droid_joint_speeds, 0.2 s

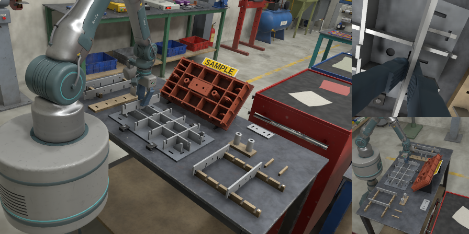R joints 1 34 120 0 26 14, 491 -10 62, 0 0 -100, 25 97 0, 5. Torso joints 255. Base. Camera -545 -656 692, 80 36 -49, 47 -88 12

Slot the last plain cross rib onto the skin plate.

[0.01, 0.05, -0.01, 0.00, -0.05, -0.01, 1.00, 0.000, 0.000, 0.000, 0.00]
